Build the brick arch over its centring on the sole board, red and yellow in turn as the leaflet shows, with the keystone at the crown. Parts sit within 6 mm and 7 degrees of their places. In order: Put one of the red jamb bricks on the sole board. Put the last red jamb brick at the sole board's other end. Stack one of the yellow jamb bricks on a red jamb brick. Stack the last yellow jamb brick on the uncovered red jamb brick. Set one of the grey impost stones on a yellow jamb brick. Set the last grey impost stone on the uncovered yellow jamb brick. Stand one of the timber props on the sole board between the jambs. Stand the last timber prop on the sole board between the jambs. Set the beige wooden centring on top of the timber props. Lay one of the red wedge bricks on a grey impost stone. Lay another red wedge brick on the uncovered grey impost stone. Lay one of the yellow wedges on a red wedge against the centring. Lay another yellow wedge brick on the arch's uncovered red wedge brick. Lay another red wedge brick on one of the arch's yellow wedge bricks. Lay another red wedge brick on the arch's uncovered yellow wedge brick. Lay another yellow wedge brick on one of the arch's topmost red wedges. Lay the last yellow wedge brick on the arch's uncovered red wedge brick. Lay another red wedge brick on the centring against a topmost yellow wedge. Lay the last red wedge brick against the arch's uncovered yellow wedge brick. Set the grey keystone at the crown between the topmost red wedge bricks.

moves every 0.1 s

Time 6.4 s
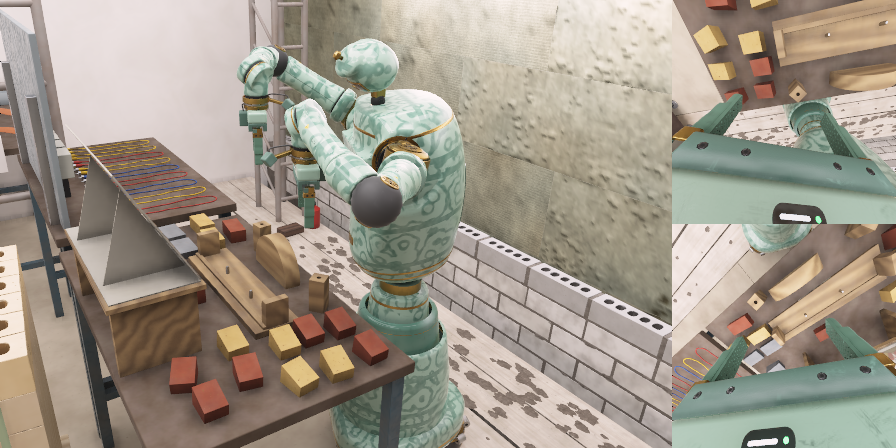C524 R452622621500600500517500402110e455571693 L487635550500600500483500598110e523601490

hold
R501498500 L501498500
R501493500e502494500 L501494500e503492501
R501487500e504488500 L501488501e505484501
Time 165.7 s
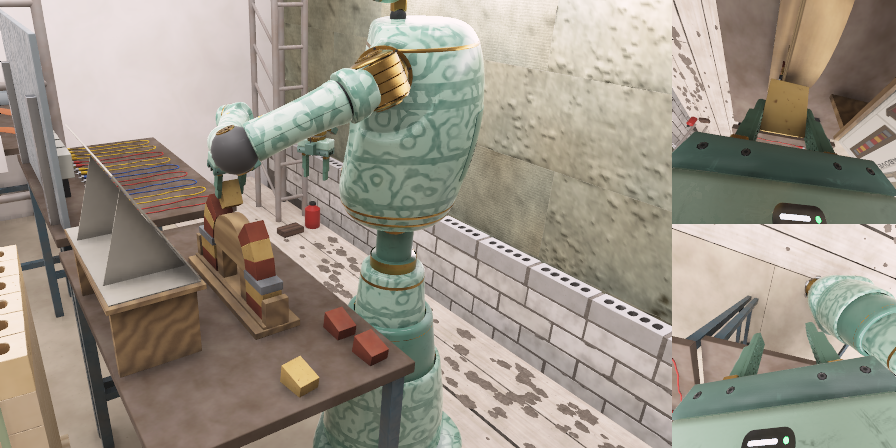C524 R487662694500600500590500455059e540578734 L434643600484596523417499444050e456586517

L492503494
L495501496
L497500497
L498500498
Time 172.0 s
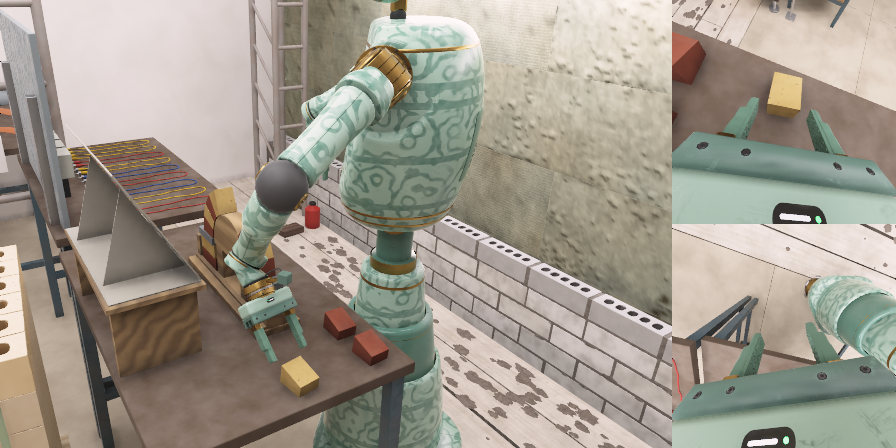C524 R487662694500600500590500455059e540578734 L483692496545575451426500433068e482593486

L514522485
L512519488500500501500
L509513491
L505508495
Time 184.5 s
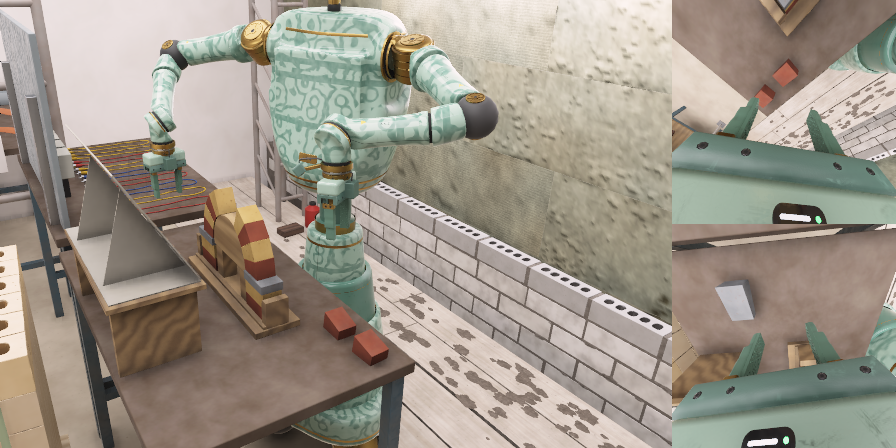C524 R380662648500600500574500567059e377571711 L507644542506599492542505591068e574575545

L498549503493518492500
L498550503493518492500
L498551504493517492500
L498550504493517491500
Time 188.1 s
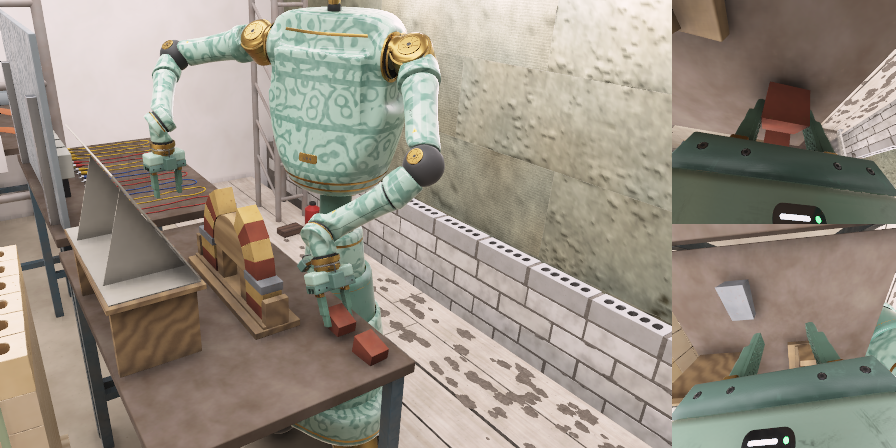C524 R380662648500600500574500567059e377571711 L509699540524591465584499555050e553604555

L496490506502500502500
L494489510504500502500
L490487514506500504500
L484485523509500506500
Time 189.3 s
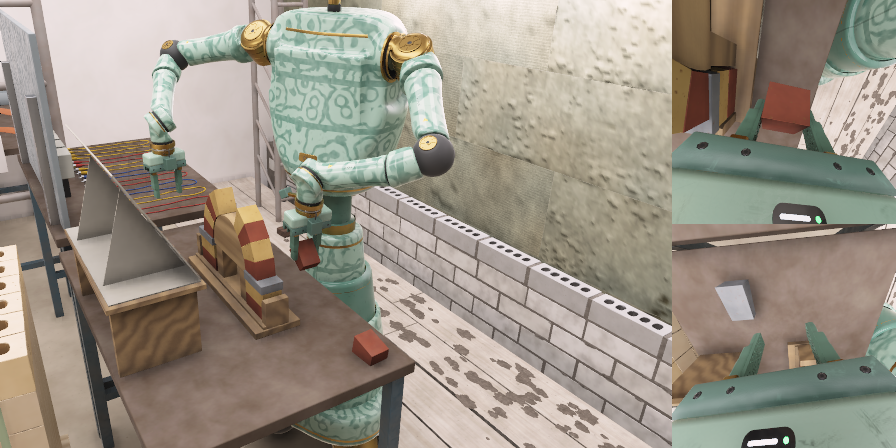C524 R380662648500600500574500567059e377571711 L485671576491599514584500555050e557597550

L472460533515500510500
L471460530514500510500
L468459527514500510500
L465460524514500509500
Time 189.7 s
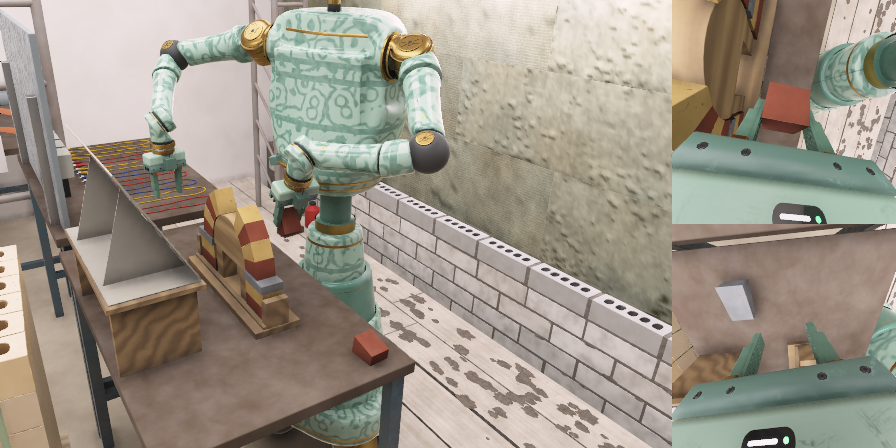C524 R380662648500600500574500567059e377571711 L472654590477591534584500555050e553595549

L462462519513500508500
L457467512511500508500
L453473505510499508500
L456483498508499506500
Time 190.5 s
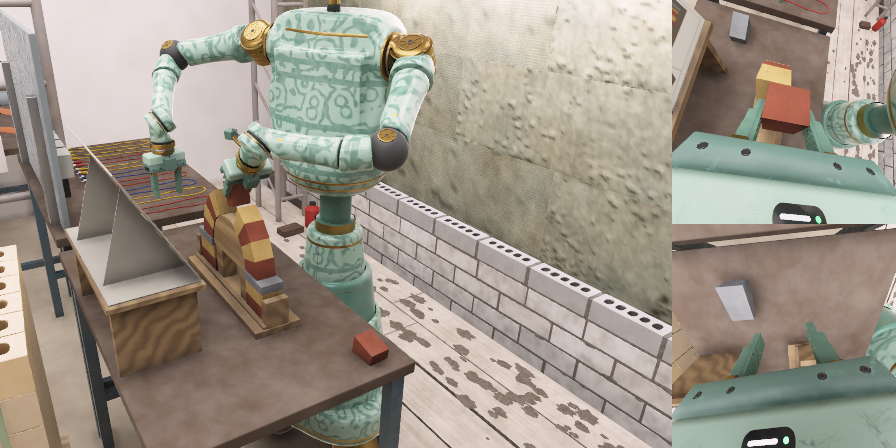C524 R379662648500600500574500567059e377571711 L440639593465576554584500555050e531595552

L491502495500499501500
L495501497
L497501498
L497501498
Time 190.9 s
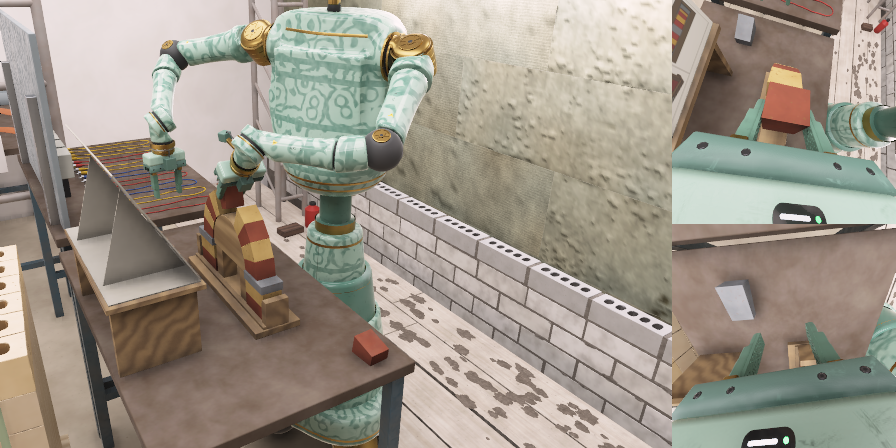C524 R380662648500600500574500567059e377571711 L437640592464576554583500555050e529595553

L498500499
L498499499
hold
hold
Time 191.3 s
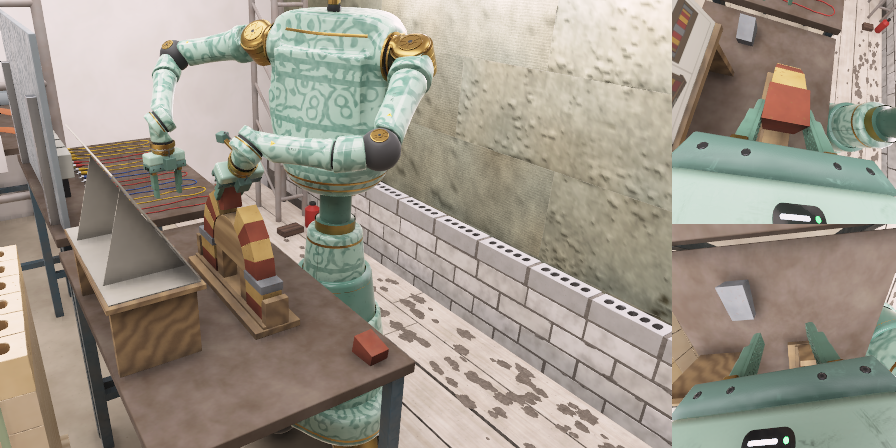C524 R379662648500600500574500567059e377571711 L436640591464576554583500555050e528595553

L500500500
L500500500501500500500
hold
hold
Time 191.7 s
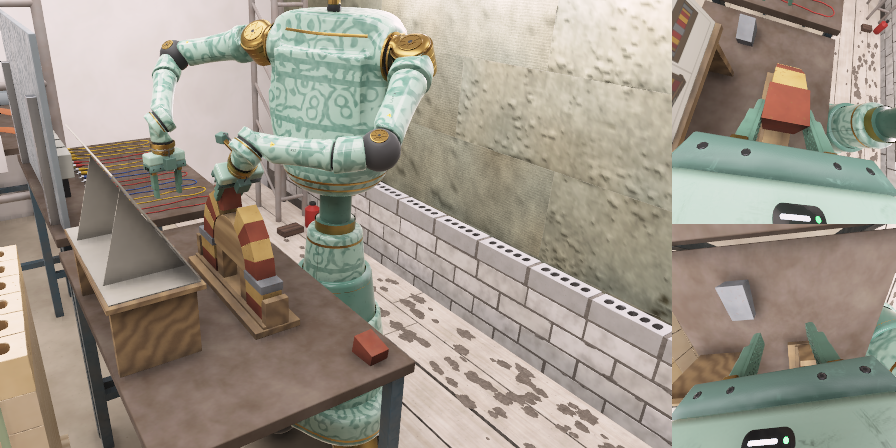C524 R379662648500600500574500567059e377571711 L436640591464576555583500555050e528596553

hold
L501501501
L501503501
L500503501500501501500
L500503501
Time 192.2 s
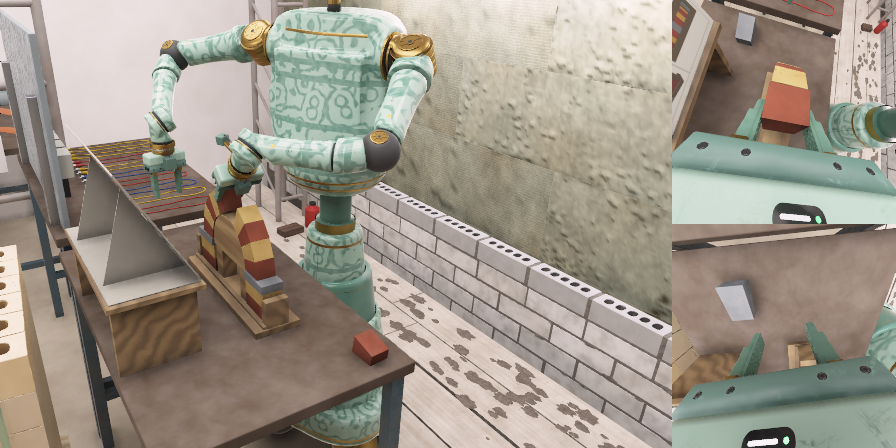C524 R379662648500600500574500567059e377571711 L436641591464576555584500555050e528596554

L500503501
L500504502
L500503503
L499502503
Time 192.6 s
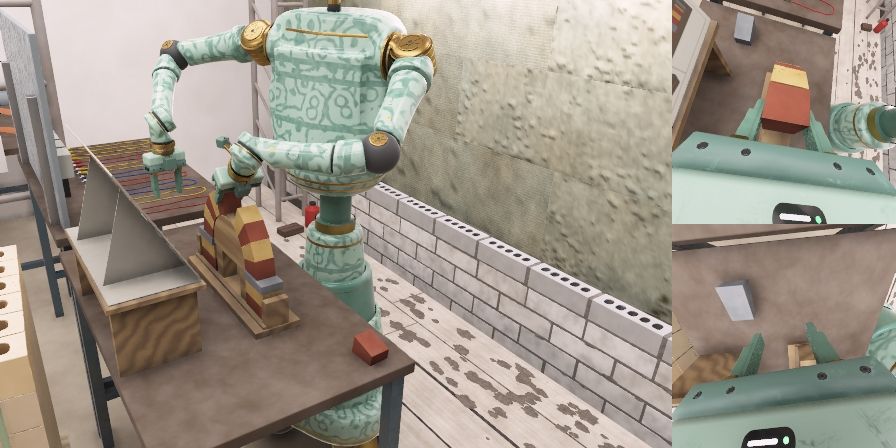C524 R379662648500600500574500567059e377571711 L436643592464575555584500555050e528598554

L499502502
L499502501500500500515
L500501501
hold
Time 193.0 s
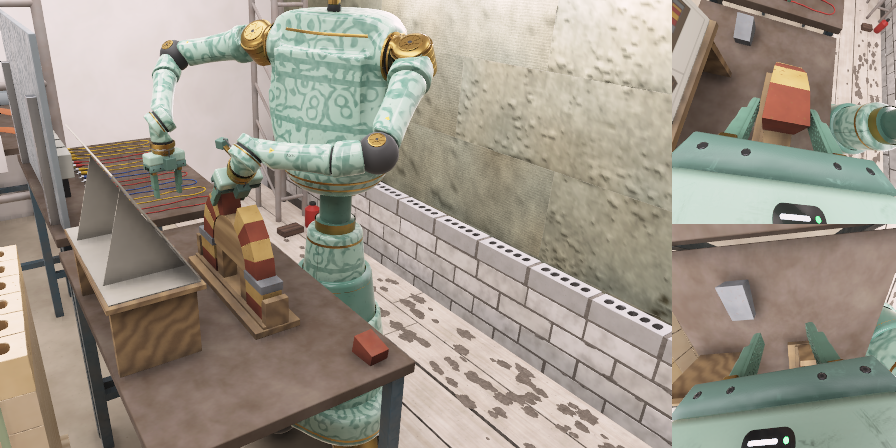C524 R380662648500600500574500567059e377571711 L435644593464575555584500555065e527598555

hold
hold
hold
L505490494
L511480486499500500500
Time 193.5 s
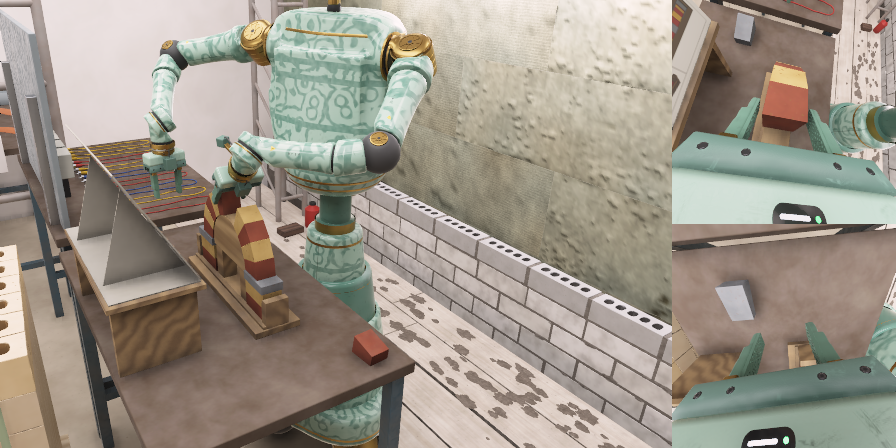C524 R379662648500600500574500567059e377571711 L437641591464576555584501555065e528597554

L517472477498500499500
L524470472497500497500
L533478468492500493500
L541490466487500489500
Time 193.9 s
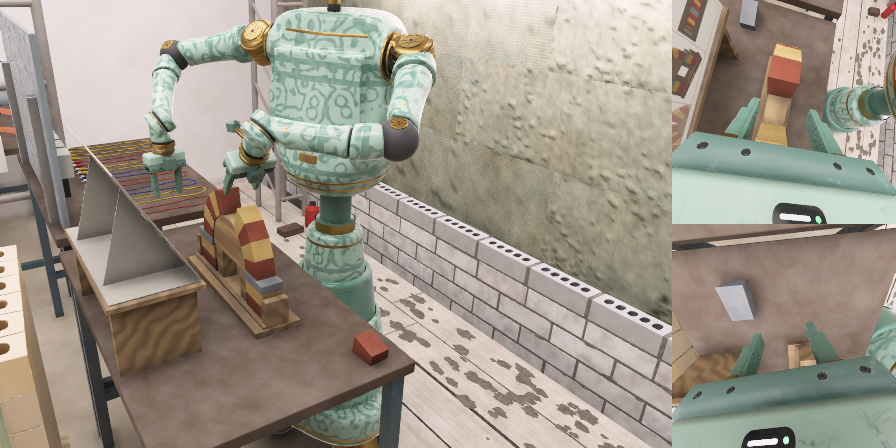C524 R380662648500600500574500567059e377571711 L448631578469583547583500555065e536588547

L545504465484500486500
L547515465483500485503
L545524468482500485500
L544529469481500485500
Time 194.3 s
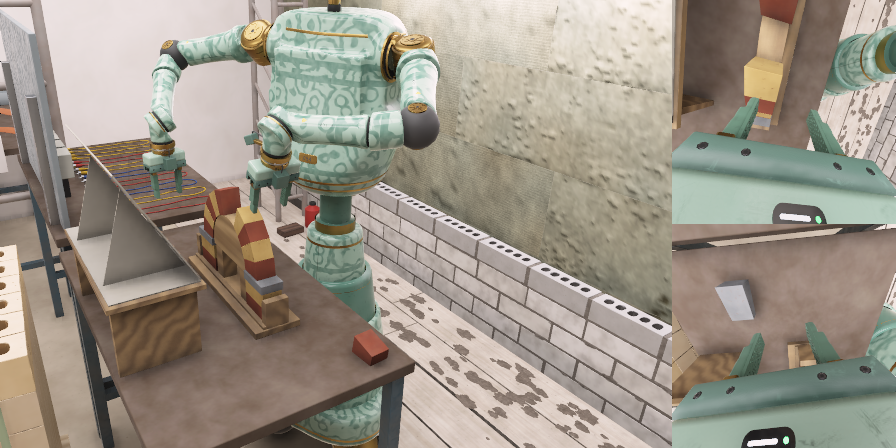C524 R380662648500600500574500567059e377571711 L467638563487596523583498556068e546579542

L543533471482499485500
L542535471482499485500
L541536472482500486500
L540536473482500487500
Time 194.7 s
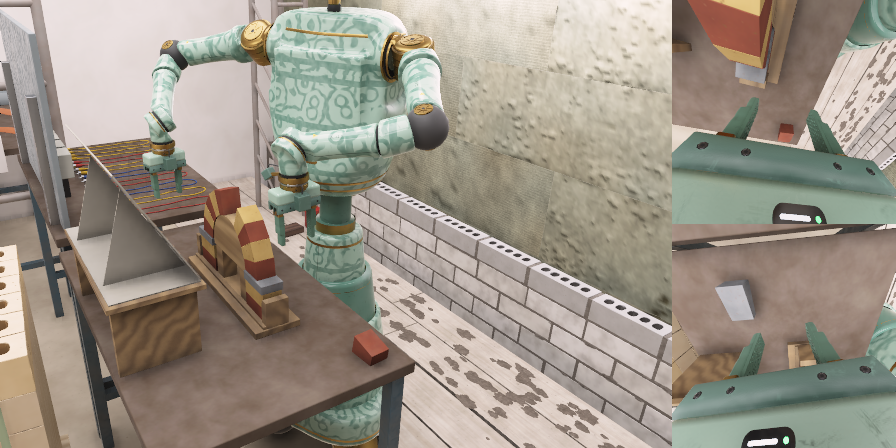C524 R380662648500600500574500567059e377571711 L485653550506600497582497558068e550580542

L539536474482499487500
L538537475483499487500
L537537475483499488500
L538538475483500488500
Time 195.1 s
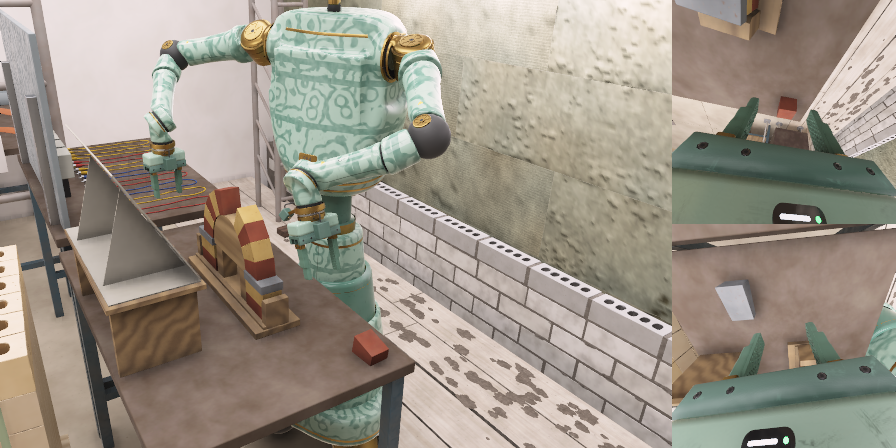C524 R380662648500600500574500567059e377571711 L501669539524593472580497560068e552585544

L537537475483500488500
L535536476484500489500
L531532480486500491500
L526527484488500492500
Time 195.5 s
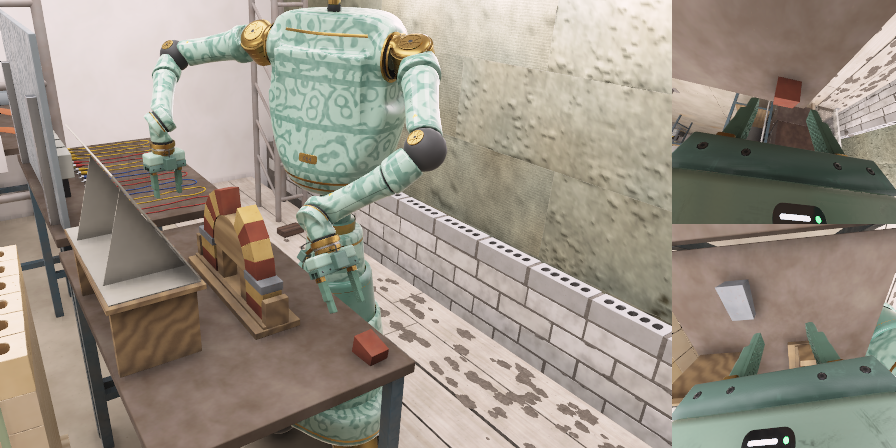C524 R380662648500600500574500567059e377571711 L515683529537581454580498560068e552593548

L518519488491500494500
L511512493494500497500
L506507496496501498500
L504504498
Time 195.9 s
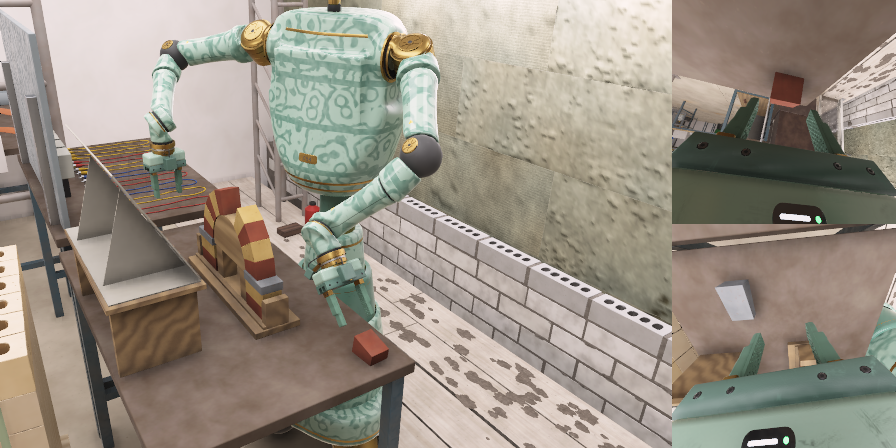C524 R380662648500600500574500567059e377571711 L519688526540574447580499560068e550598550

hold
hold
hold
L506508495
L512517489500499500500
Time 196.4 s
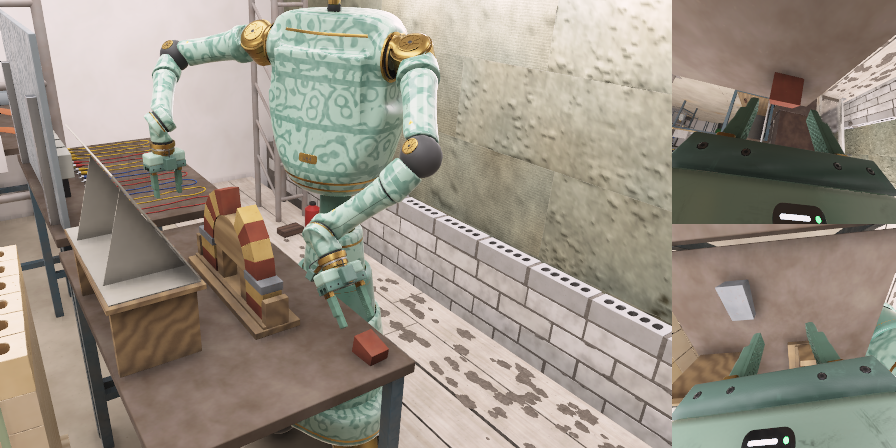C524 R379662648500600500574500567059e377571711 L520689525540574447580500560068e550598551

L514523486e496507505
L513523484
L511519487
L508513491
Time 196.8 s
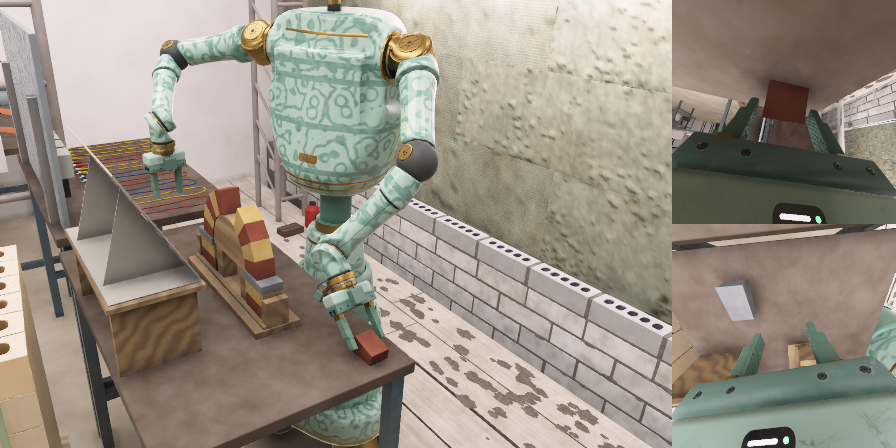C524 R379662648500600500574500567059e377571711 L526699518541574447579499561068e549602553

L505507494
L503505497500500500476
hold
L500501500
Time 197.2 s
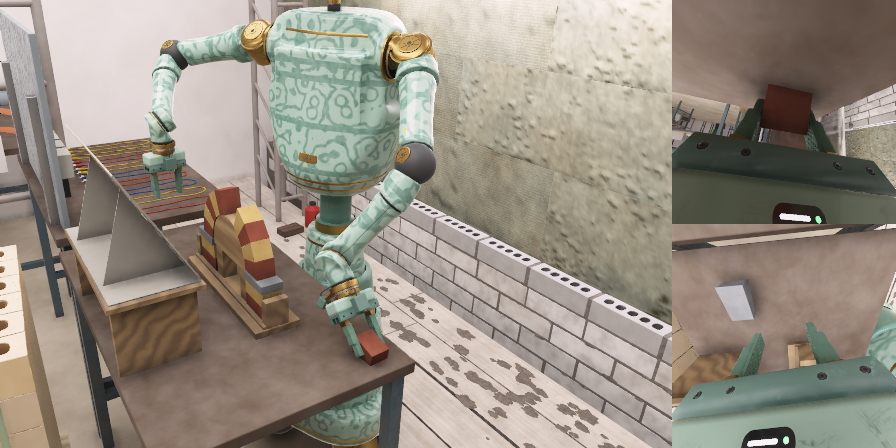C524 R380662648500600500574500567059e377571711 L527702516541574447579499561049e548603554

hold
hold
L500500500500500500493
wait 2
L499489502501502499500
L496478506502506498500
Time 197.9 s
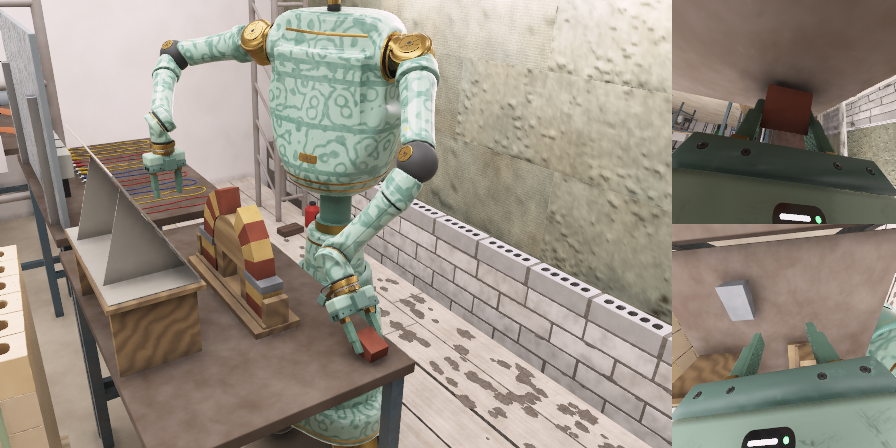C524 R380662648500600500574500567059e377571711 L527699517540574447581498559050e549602554

L489473516507513493500
L482472527512519488500
L478472533514524485500e492484490
L477474534515526485500
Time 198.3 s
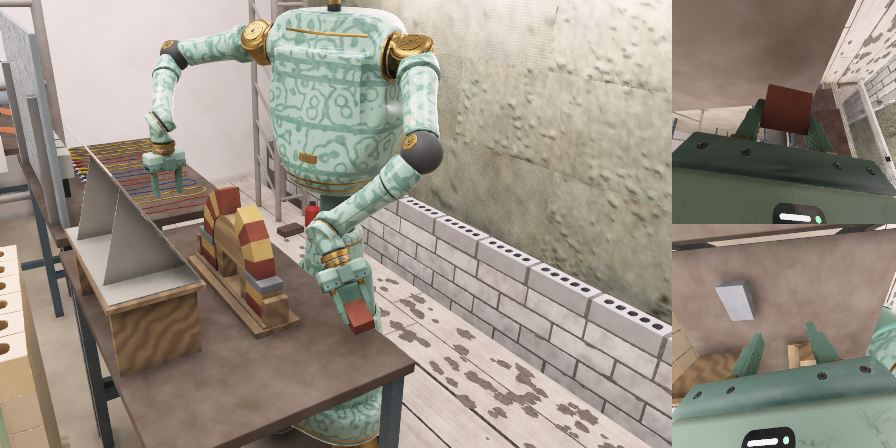C524 R380662648500600500574500567059e377571711 L519687529538577448592475530050e550595549

L476475534516526485500
L476475535515527484500
L476474535515528485500
L476473535515527485500
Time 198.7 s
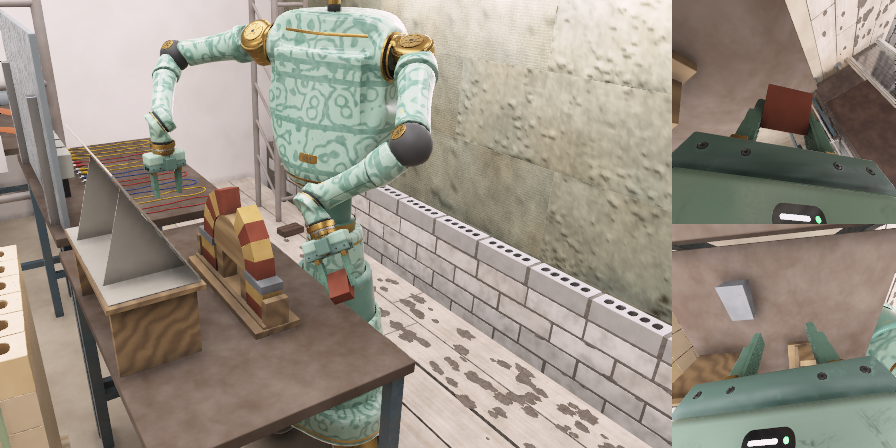C524 R380662648500600500574500567059e377571711 L509676544535580451587453485050e544590547

L475472534515527486500
L475471534514528486500
L475470534514529486500
L474469534514529486500
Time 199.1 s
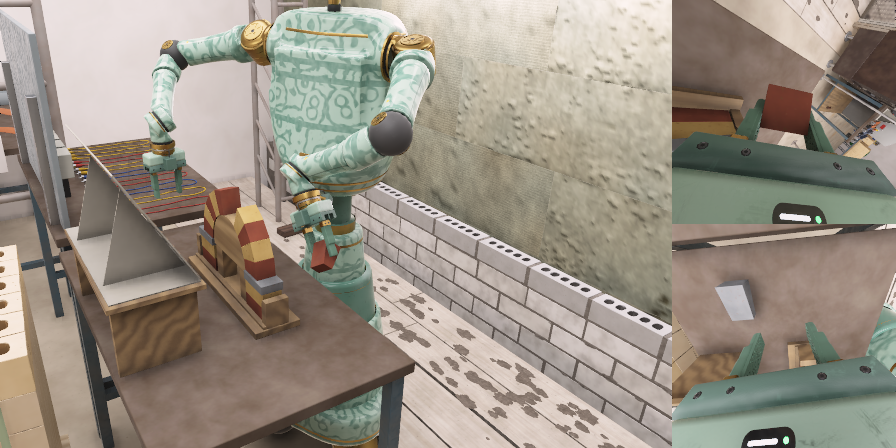C524 R380662648500600500574500567059e377571711 L498664559532583454560444442050e533584546

L473470533514528487500
L472470532514529487500
L472471530513529488500
L471472529513529488500
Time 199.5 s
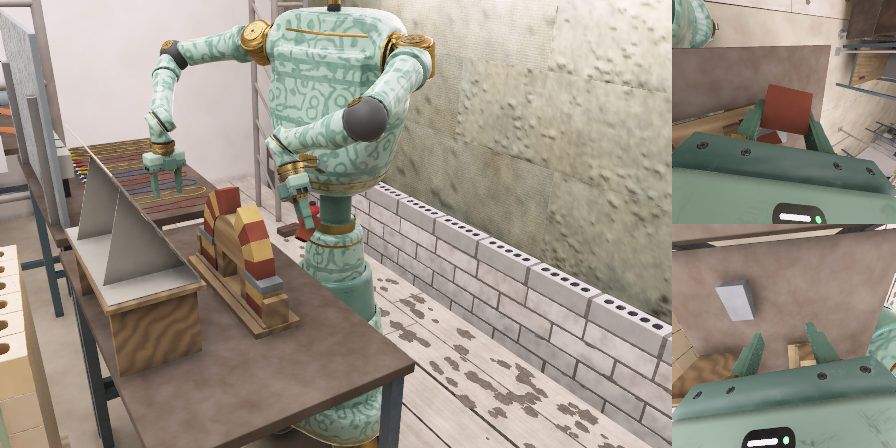C524 R380662648500600500574500567059e377571711 L487652573530585457518451415050e519578549

L469474528513530488500
L469476526513530489500
L468477523512530489500
L467478520511530489500e478500514
